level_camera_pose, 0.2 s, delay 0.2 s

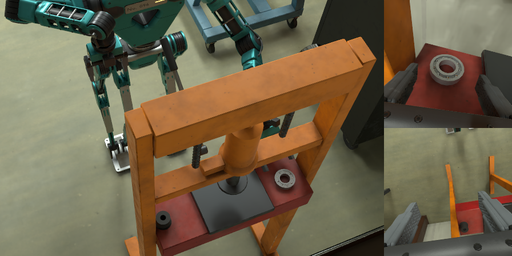R -192 1429 1027, 0 100 0, 92 0 38, 94. L 373 1757 897, 43 42 -80, -88 0 -48, 94. Camera 1803, 4 86 50, 100 -4 0
R452857507500600500592500538094 L593939474543542420412500452094

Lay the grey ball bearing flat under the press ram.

L598944466543542420412500452094
